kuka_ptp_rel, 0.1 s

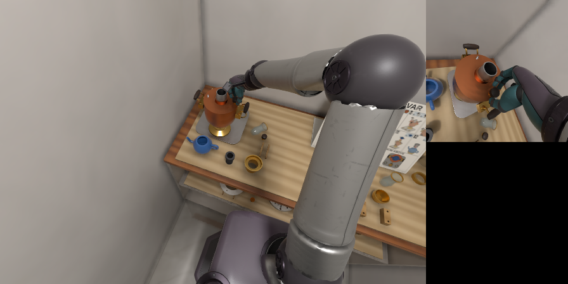R joints -17 36 11 93 16 16 -32, 568 290 258, 0 -1 -100, 74 68 0, 29, tips 15 25 124, 24 68 125, 6 68 125, -10 41 66, -21 40 57. Torso joints 748. Base. Camera 6 178 858, 48 18 -86, 35 -94 0

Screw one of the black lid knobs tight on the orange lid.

GRIP(28.9)
